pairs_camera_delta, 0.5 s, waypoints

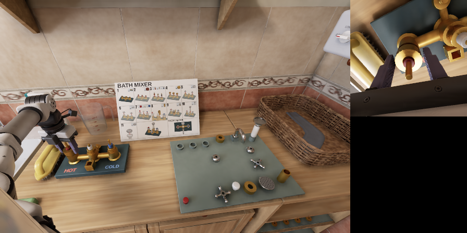R -444 139 643, 0 79 61, 100 6 -7, 50. Base. Head 28 37. Camera 1472, 0 -80 -61

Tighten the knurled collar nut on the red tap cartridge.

position x=+0 y=+0 z=+0 rotation rx=-0.5 ry=+21.2 rz=+16.4 grip=-18 | base forward=+0 left=+0 turn_left=+0.0 | head pan=-0.1 tilt=+0.0
